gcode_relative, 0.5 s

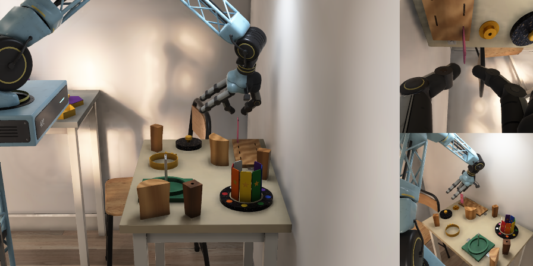R 710 411 937, -8 45 -89, -100 -1 8, 19, tips 0 -22 176, 30 125 157, 0 20 178, -30 124 157. Camera 561 -1280 1462, 1 94 -34, 100 -1 -1

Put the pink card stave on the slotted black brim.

G91 G1 X1.8 Y-0.5 Z-13.2 A-0.1 B-0.4 C0.9 S18.7
